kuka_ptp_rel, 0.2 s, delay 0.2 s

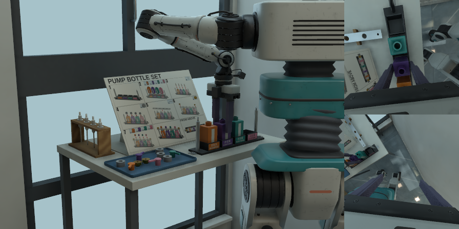R joints 149 47 -110 115 -45 98 -117, 315 -199 421, 0 0 -100, 0 -100 0, 128. L joints 100 55 -125 131 -103 67 26, 319 224 74, 0 0 -100, -78 -63 0, 55. Torso joints 391. Base. Camera -1287 416 465, 98 0 -21, 0 -100 0

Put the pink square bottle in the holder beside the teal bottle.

R: PTP_REL {A1 -0.01, A2 -0.04, A3 0.00, A4 -0.09, A5 0.01, A6 0.04, A7 -0.04}
L: PTP_REL {A1 5.70, A2 1.86, A3 3.29, A4 1.92, A5 7.41, A6 4.52, A7 -1.98}
L: GRIP(60.1)
